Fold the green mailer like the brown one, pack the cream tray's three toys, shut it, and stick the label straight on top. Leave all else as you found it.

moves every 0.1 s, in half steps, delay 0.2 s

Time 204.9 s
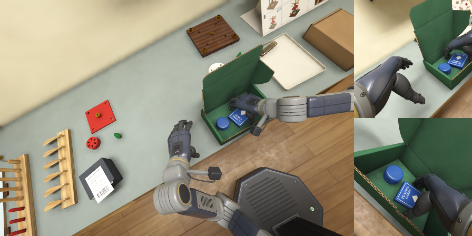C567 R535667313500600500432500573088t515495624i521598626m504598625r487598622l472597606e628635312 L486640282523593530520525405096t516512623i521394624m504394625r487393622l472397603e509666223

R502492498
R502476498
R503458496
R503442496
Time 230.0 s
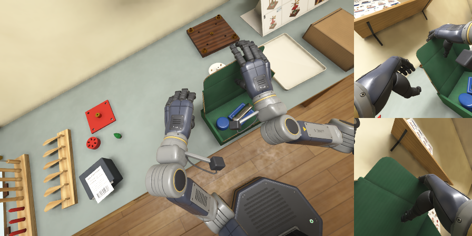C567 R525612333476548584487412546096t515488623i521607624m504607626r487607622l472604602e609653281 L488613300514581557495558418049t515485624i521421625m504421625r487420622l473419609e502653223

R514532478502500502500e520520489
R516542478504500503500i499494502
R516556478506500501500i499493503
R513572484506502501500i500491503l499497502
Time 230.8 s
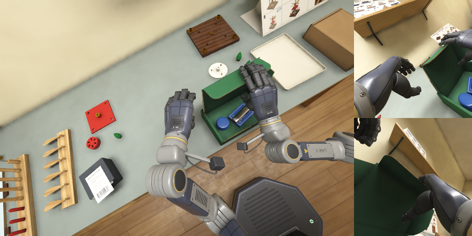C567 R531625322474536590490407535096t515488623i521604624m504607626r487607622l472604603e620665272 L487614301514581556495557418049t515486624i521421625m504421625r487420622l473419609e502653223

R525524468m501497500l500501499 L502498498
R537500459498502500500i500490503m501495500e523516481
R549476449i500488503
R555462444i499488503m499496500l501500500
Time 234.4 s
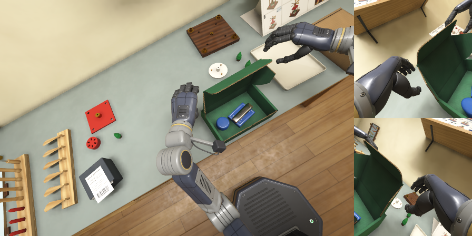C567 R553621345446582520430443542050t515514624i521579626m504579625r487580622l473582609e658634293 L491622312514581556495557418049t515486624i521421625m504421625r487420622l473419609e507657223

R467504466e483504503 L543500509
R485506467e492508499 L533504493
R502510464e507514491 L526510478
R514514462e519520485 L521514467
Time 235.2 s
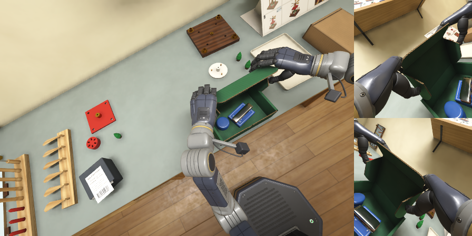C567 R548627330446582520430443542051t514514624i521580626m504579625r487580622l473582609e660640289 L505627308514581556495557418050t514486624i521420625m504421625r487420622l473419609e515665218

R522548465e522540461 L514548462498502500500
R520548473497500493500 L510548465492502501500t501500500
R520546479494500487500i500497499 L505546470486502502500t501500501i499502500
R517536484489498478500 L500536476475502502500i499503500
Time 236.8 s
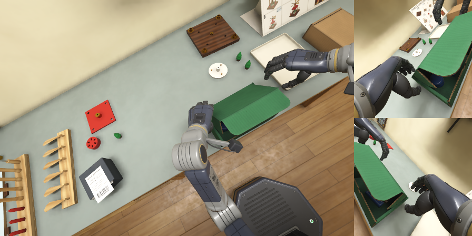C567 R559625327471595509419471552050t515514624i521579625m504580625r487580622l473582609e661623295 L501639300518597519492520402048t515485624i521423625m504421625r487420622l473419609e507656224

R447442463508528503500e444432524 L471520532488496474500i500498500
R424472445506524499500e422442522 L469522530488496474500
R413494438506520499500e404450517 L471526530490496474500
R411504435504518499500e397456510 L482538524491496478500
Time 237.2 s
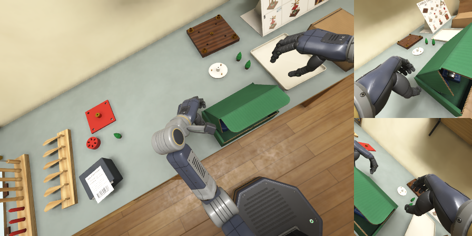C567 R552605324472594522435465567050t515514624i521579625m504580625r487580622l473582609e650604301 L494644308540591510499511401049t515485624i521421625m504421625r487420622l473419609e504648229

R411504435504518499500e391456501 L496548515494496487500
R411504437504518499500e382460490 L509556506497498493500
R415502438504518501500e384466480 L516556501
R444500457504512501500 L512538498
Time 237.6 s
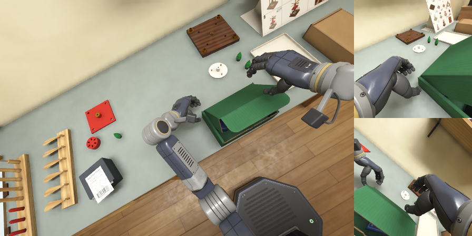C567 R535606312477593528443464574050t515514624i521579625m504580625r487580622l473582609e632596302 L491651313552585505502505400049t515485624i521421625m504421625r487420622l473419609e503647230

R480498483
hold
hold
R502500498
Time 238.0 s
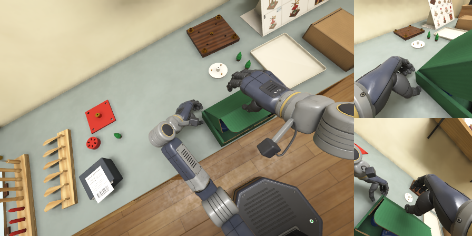C567 R522606303480593532450462578050t515514624i521579625m504580625r487580622l473582609e615591298 L493660313553585505503504400049t515485624i521421625m504421625r487420622l473419609e506651228

hold
hold
R500500498 L500498498
R500502498
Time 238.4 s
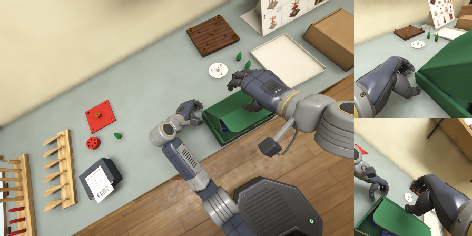C567 R522606303480593532450462578050t515514624i521579625m504580625r487580622l473582609e615591298 L493660313552585505503504400049t515485624i521421625m504421625r487420622l473419609e506651228

hold
hold
hold
R510516485 L511498492
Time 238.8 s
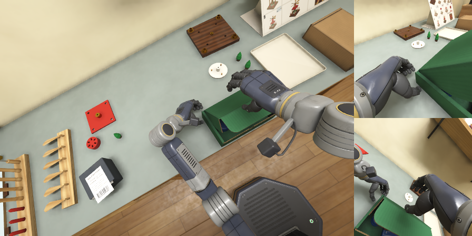C567 R522607303479593532450462578050t515514624i521579625m504580625r487580622l473582609e615591298 L493660313552585505503504400049t515485624i521421625m504421625r487420622l473419609e505651228

R518534473 L521498485
R521542469 L523500483
R521542469 L521500485
R519546471e504518503 L514498490
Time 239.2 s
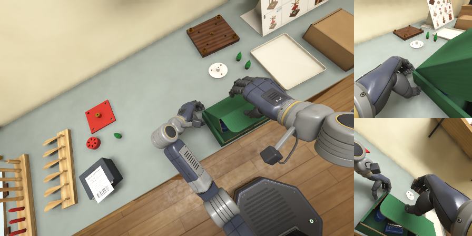C567 R525613299479592532450462578050t515514624i521579625m504580625r487580622l473582609e616595299 L496660311552585505503505400049t515485624i521421625m504421625r487420622l473419609e507654226

R515548472e502516502
R514552476e500522502
R511554480e500524502
R507554491 Li501501500
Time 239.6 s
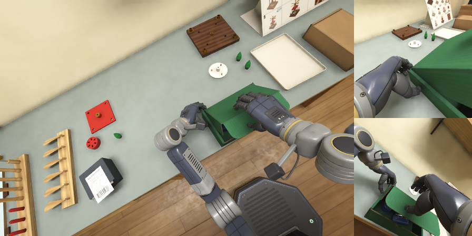C567 R528624293479592532450462578050t515514624i521579625m504580625r487580622l473582609e616599300 L497659310552585505503504400050t515485624i521420625m504421625r487420622l473419609e508655226

R500552502
R491548517498502500500
R485540528t499502500 Li500502500
R485526532494500497500
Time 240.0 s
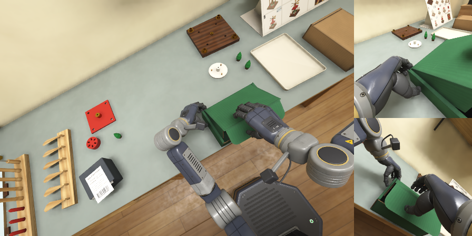C567 R528634292480593531450463578052t515512624i521579625m504580625r487580622l473582609e616603300 L497659309552585505503504400050t515485624i521420625m504421625r487420622l473419609e508655226

R485514530491500494500t500506500e504502503
R488510522493500495500t500508500
R494512515496500497500t501509500 L503500496i501505500
R499518504t501510500 Li501506500
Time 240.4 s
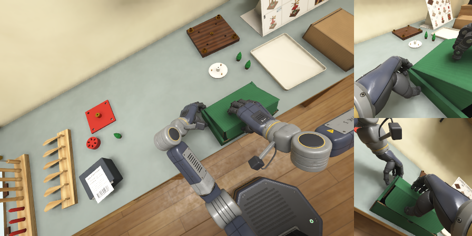C567 R525640299483595526449469580056t514509624i521579625m504580625r487580622l473582609e617607301 L497659310552585505503505400051t515485624i521418625m504421625r487420622l473419609e508655226

R503522494504500503500t502511499 Li501507500
R508520487507500505500t502511499
R511516483t502506500i500499500m500499500r500497500l500498500 Li501508499
R508512485493500495500t501506500i500495500m500495500r500494500l500494500 L500498500
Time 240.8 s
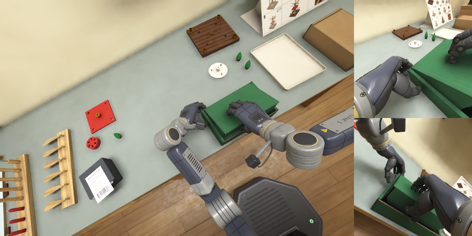C567 R525644298482595527449468580054t514512624i521580625m504581625r487580622l473582609e617609301 L497659310552585506503505400051t515485624i521418626m504421625r487420622l473419609e508655226

R506508489480500487500m500493499 L495494503i500507499
R503504494473500482500e494494499 L489492506i500505500
R501504496467498479500t501508499m500494499r500498499 L487490508
R500506498467498479500t501508499i500495499r500498499 L485484506i500497500
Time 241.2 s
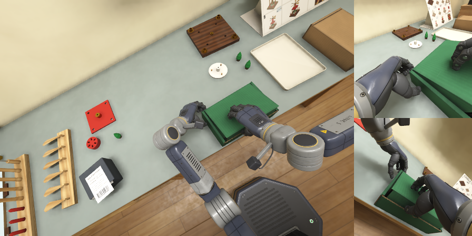C567 R526646296488597519448477582054t515512625i521579625m504582625r487575622l473576609e617610300 L496659310552585505503504400047t515485624i522425625m504421625r487420622l473419609e507654226

R498508498467500479500t500509499i500494499m500495500l500499500 L486480502i499495500
R498510500467500479500l500498500 L486472498
R500508500471500481500t500504500i500499500m500499500r500506500l500506500e483496495 L487466494
R505494497485500492500t500493501i500506501m500503501r500507500 L489462490
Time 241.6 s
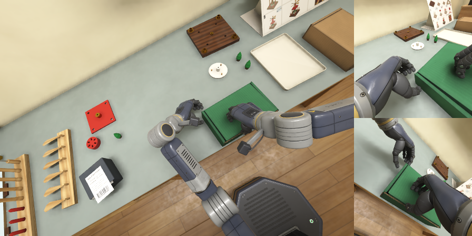C567 R526648295505600492446510584039t515521624i521574625m504577625r487573621l473575609e613610299 L492654312553585505503504400049t515485624i521422625m504421625r487420622l473419609e505649228

R509472495504500503500i500506501m500504501 L490462488
R513452494520500513500 L489462490
R515448492527500518500m500501500 L491466491
R511466496518500513500 L495478493
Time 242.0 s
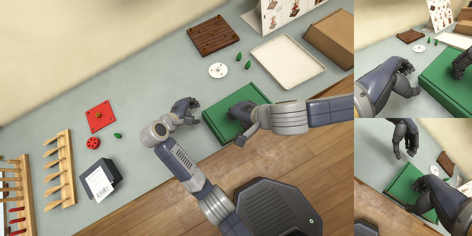C567 R528643295505600492446510584049t515515625i521579625m504580626r487579621l473581609e613607300 L489647310552585505503505400049t515485624i521421625m504421625r487420622l473419609e502646230

Rm500499500
hold
hold
hold
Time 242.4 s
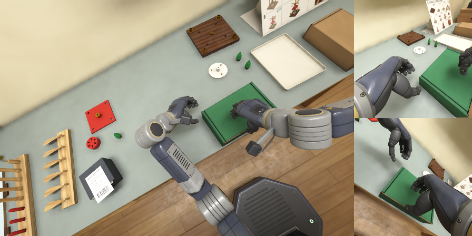C567 R529639295499600500446500584050t515514625i521579625m504579626r487580621l473582609e615605300 L488644309553585505503504400049t515485624i521421625m504421625r487420622l473419609e501644230

hold
R502498498 L504498499
R504498501
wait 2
R502498498
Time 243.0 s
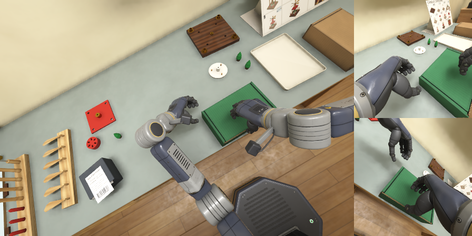C567 R529639295500600500446500584050t515514625i521579625m504579626r487580621l473582609e616605300 L489644309552585505503504400049t515485624i521421625m504421625r487420622l473419609e501644230

hold
Lt500501501i501498501
Lt500507501i501492502m501496501r500506498l500501500
Lt500516501i502483501m501487501r501523488l502517498
Lt500522499i502481500m502478501r502539465l506537483
Lt500520498i502482498m502478500r502530454l506540461
Lm501485499r501515460l503524458
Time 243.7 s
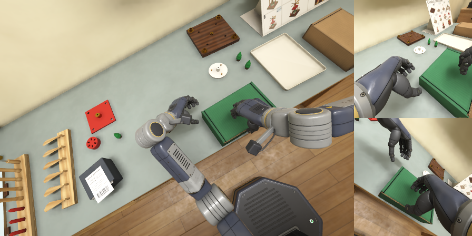C567 R529639295500600500446500584050t515514625i521579625m504579626r487580621l473582609e616605300 L489644309552585505503504400071t515496625i522408627m505412626r488436614l474429608e501644230

Lr501503482l501506471
Lm500498499r501500496l500500489
Lr500500498l501500497
R505498505500496498500t500492500i500508500m500508500r500508501l500508500 L487498480501496504500t500492501i500508500m500509500r500499496l500499497
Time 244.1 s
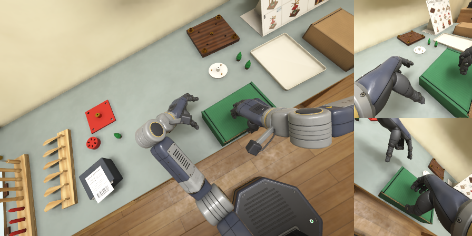C567 R529639295500600500446500584050t515514625i521579625m504579626r487580621l473582609e616605300 L489644309552585505503504400096t515512623i524396625m506394626r490461570l479462564e501644230

R514500516500488498500t500484500i500516500m500517500r500516500l500513498 L459494449506488511500t500489501i500512500m500512500l500499497
R521500523500482498500t500478499i500521500m500523500r500520500l500516495 L441492426508482515500t500486501i500511500m500512500
R523500524500480498500t500481498i500516499m500520499r500519500l499515493e539506508 L437492421509480518500t500488500i500511500m500512500
R521498523500480498500i500508499l499510495e538502506 L437492421509480518500t500488500i500512500m500512500
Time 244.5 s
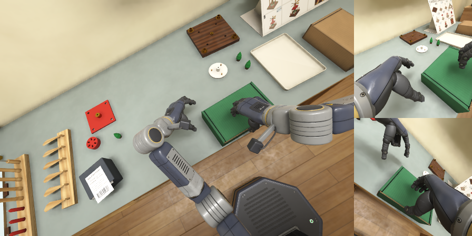C567 R531639298501600500441501581073t515503625i521591626m504591626r487591622l473592608e620606301 L482643302547587511509508401083t515503624i523406625m506403625r490460566l478461560e499649225

R520500525500480498500i500504499r500506500 L435492421507480517500t500487500i500512500m500512500
R522500526500480498500m500501500 L435492423507480517500t500487500i500511500m500512500
R522500526501482496500t500499500 L437492423509480518500i500505500m500507500
R522500526501482496500 L437492423509482518500t500498500i500504500m500505500
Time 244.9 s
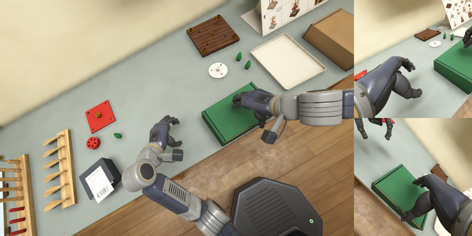C567 R535639303503600501429502571096t515489623i521603625m504606625r487607622l472604602e628607302 L467642285532592524523517404054t515488624i523420625m506418625r490460566l478461560e497655215

R522500526500480498500 L437494423507482517500t500498500i500502500m500503500
R520500525502480498500 L437494423507480517500t500493499i500505499m500505499r500500499l501500499
R522500526500482498500 L437492423509480520500t500498500i500501500m500502500r500501500l501500500
R522500526500482498500 L437492425509480520500t501492499i500504499m500504499r500500499l500500499
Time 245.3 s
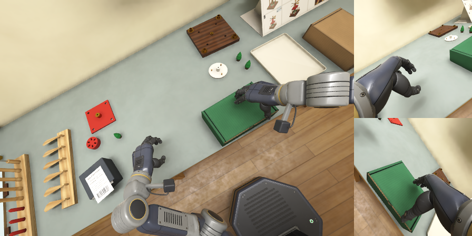C567 R540639309505600502419503559096t515488623i521604625m504606625r487607622l472604602e635609302 L452641269515593533534527410041t515482624i523425625m506425625r490460566l478461560e496659207

R523500524500480498500e520500499 L437494425509480518500t500502500i500498500m500499500r500500501l500500501
R523500524501480496500 L437494423509480518500
R522500526501482496500 L437494423507480517500
R520498525500482498500 L437492425509480518500
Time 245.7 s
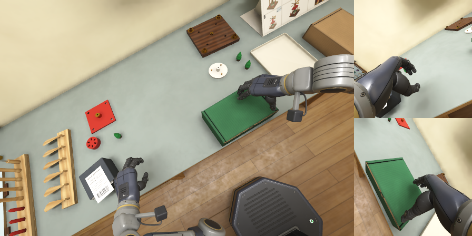C567 R545640315507600503412505546096t515488623i521604625m504606625r487607622l472604602e640610302 L437640253496591541543539418034t515477624i523427625m506427625r490460566l479461560e494663200

R522500526500480498500 L437494425509480518500
R522500526500480498500 L437494425509480518500l500500499
R522500526500480498500 L437496425509478518500r500500499
R522500526503480496500 L439508440507480517500
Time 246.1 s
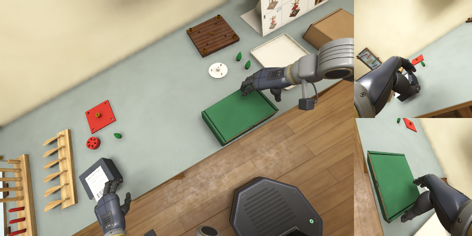C567 R549639321509600505406507533096t515488623i521604625m504606625r487607622l472604602e643612302 L421638236478586546548550428039t515480624i523426625m506426625r490460567l479461560e494664195

R522500526503482496500 L441526464506486515500
R522500526500482498500 L449542492505490509500
R522502526500480498500 L463554518
R517502519500484498500e500496500 L480544525
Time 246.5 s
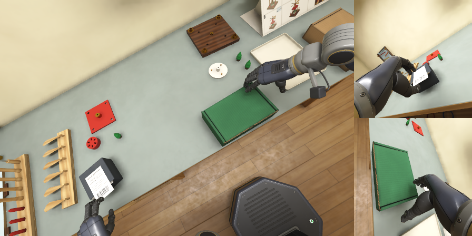C567 R554640327510599507402509519096t515488623i521604625m504606625r487607622l472604602e644613301 L407642225463580546551560438039t515480624i523426625m506426625r490460566l479461559e495665193

L494518513
hold
R503498496 L502498498
hold
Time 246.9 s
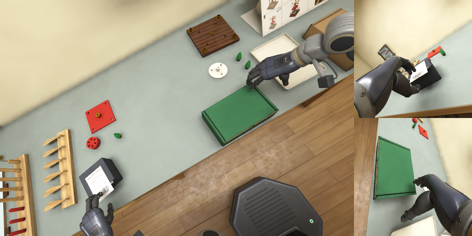C567 R556640331511599508401510510096t515488623i521604625m504606625r487607622l472604602e645613301 L402649229461580546551560439039t515480624i523426625m506426625r490460566l479461559e497666193

L494500511
L483504528
L476504537
L476502535
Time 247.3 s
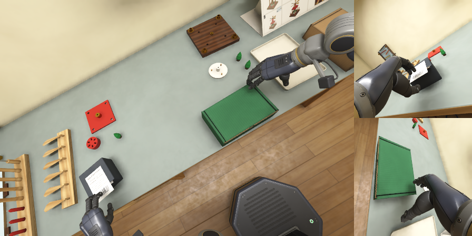C567 R556640331511599508401510510096t515488623i521604625m504606625r487607622l472604602e645613301 L401650231462580546551560439039t515480624i523426625m506426625r490460566l479461559e496665194

L482500525
L487498518
L494498511
L499498504
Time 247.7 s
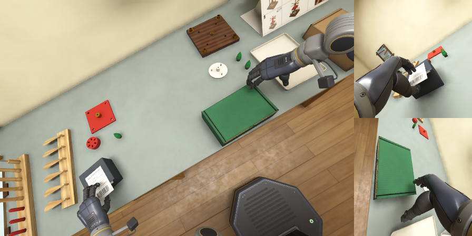C567 R556640331511599508401510510096t515488623i521604625m504606625r487607622l472604602e645613301 L396651238462580546551560439039t515480624i523426625m506426625r490460566l479461559e493662196

hold
hold
L503496496t500496500i500504500m500504500
L503494496
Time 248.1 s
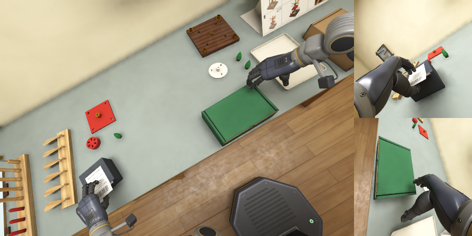C567 R556640331511599508401510510096t515488623i521604625m504606625r487607622l472604602e645613301 L395651239462580546551560439039t515480624i523426625m506426625r490460566l479461559e493662197

L505494497m500504500
L505494495t500497500i500504500m500504500
L505494495t500497500m501504500
L505494497i500503500m501504500
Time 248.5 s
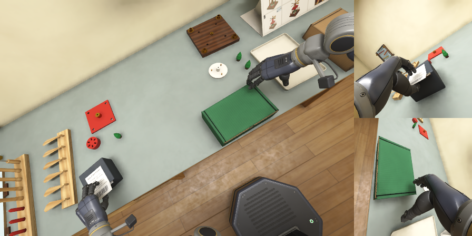C567 R556640331511599508401510510096t515488623i521604625m504606625r487607622l472604602e645613301 L396650238461580546551560439030t515476624i523430625m506431625r490460566l479461559e493662196

L505494497t500497500i500503500m500504500
L505494497t500497500i500503500m500504500
L505494495t500497500i500504500m500504500
L505494495t500497500m500504500
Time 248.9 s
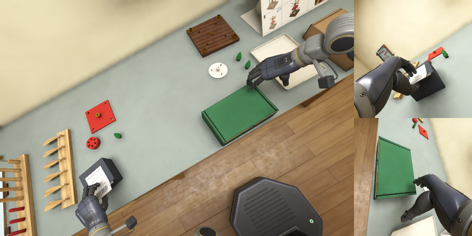C567 R556640331511599508401510510096t515488623i521604625m504606625r487607622l472604602e645613301 L396649238461580546551560439022t515472624i523434625m506436625r490460566l479461559e493662196

L505494497t500497500i500504500m500504500
L505494497t500497500i500504500m500504500
L505494497t500496500m500504500
L503492496i500504500m500504500
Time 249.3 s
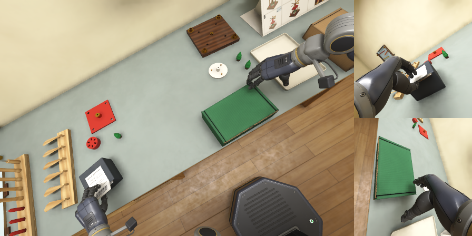C567 R556640331511599508401510510096t515488623i521604625m504606625r487607622l472604602e645613301 L397648237462580546551560439014t515469624i523439625m506441625r490460566l479461559e493662196

L500480500t500496500i500504500m500504500
L497464504t500496500i500504500m500504500
L495452507t499496500i500504500m500504500
L492446513t499496500i500504500m500504500
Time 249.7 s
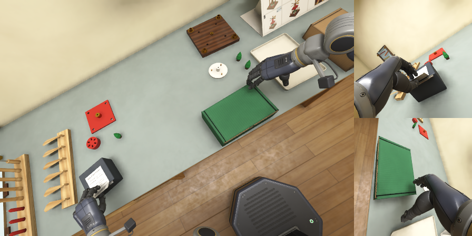C567 R556640331511599508401510510096t515488623i521604625m504606625r487607622l472604602e645613301 L396644237461580546551560439005t516465624i523443625m506446625r490460566l479461559e491660196

L487436520t500496500i500504500
L484430526t500496500i500504500
L499430532t500496500
L522440540502502502500t500495498i500502499m500503499
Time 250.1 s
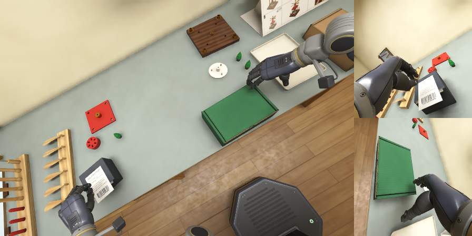C567 R556640331511599508401510510096t515488623i521604625m504606625r487607622l472604602e645613301 L393631242462580546551560439000t515460624i524448625m507449625r490460566l479461559e485652199

L556464543503502505500t502483494i498508497m499508496r500499498l500499498
L585486542504502503500t502479491i497510496m499510495r500500497l501500497
L597498542504504503500t501489496i498505498m499505497r500500497l501499497
L597500542506504503500t500499499i500501499m499501499r500500497l501499497
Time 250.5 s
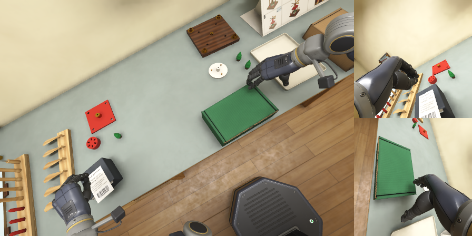C567 R556640331511599508401510510096t515488623i521604625m504606625r487607622l472604602e645613301 L404622251461578548549562439000t515457624i524450625m507450625r490459564l479461558e488654203

L596502543506504503500r500500497
L596500543504506503500i500501500m499501500r500500497l500500498
L597498542504506503500m500501500r500499498l500500499
L595500541504504503500
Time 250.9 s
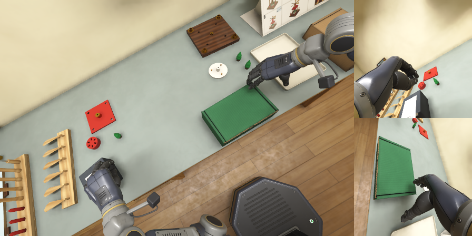C567 R556640331511599508401510510096t515488623i521604625m504606625r487607622l472604602e645613301 L425623261460576552546565440000t515458624i524449625m506450625r490460560l479460554e499663206

L595500541504504503500r500499500
L594500543504504503500i499502499m500502499l500500501
L594500543504504503500
L595500541504504503500
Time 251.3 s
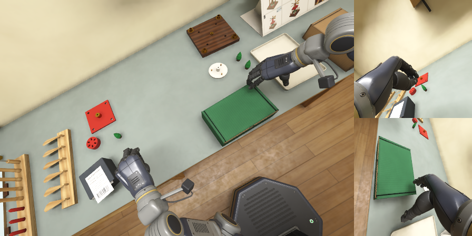C567 R556640331511599508401510510096t515488623i521604625m504606625r487607622l472604602e645613301 L444623269460573555543568440000t515458624i524449625m506450625r490459560l479460554e507668206

L595500541504504503500
L595500541504504501500
L595500541506504503500
L595500541506506503500
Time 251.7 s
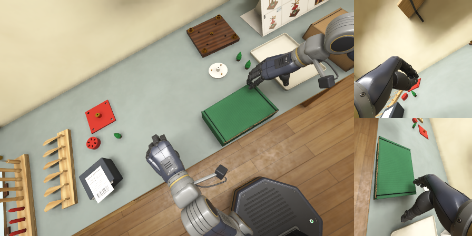C567 R556640331511599508401510510096t515488623i521604625m504606625r487607622l472604602e645613301 L465623279460571558540570441000t515459624i523449625m506450625r490459560l478460555e518672206

L595500541504506503500
L595500541504504503500
L594500543504504503500
L594500543504504503500
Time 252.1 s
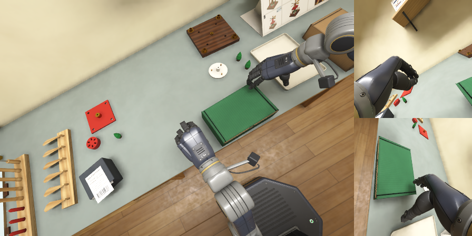C567 R557640331511599508401510510096t515488623i521604625m504606625r487607622l472604602e645613301 L488623290461568562536574443000t515459624i523449625m506450625r490459560l478460555e528675206

L595500541504504503500
L595500541506504503500
L593500541506504503500
L593500541504504503500
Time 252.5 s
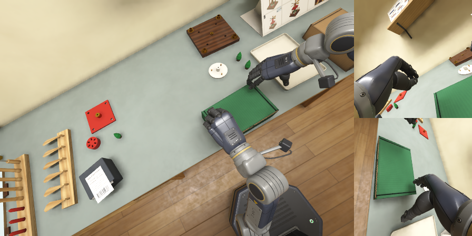C567 R557640331511599508401510510096t515488623i521604625m504606625r487607622l472604602e645613301 L507623299461565565533576444000t515459624i523449625m506450625r490459560l478460555e532675208

L593500541504504503500
L587500538504504503500
L553500521
L515500504
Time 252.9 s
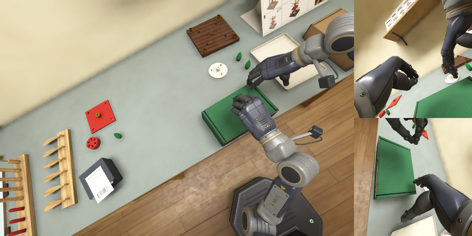C567 R557640331511599508401510510096t515488623i521604625m504606625r487607622l472604602e645613301 L530623309462562569530578446000t515459624i523449625m506450625r490459560l478460555e539673214

hold
hold
hold
hold
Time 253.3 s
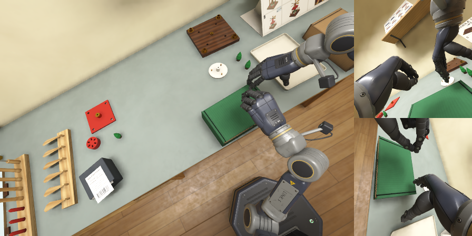C567 R557640331511599508401510510096t515488623i521604625m504606625r487607622l472604602e645613301 L532623310462562569529579446000t515459624i523449625m506450625r490459560l478460555e539673214

R498498498
L496500497
hold
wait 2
L464502472500498500500t500499500i500499500m500499500r499500501
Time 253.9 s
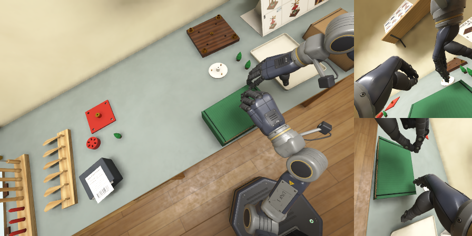C567 R556640331511599508401510510096t515488623i521604625m504606625r487607622l472604602e645613301 L532623310462562569529579446000t515459624i523449625m506450625r490459560l478460555e539673214

L429506448498496498500t500508501i501490501m501490501r500500502l500500502
L417506438497496495500t500518501i501484501m500483501r500501505l500501504
L417506438494496497500t500521500i500481500m500482499r500501505
L417508438494496497500t500515500i500485500m500484500r500501503l501501503
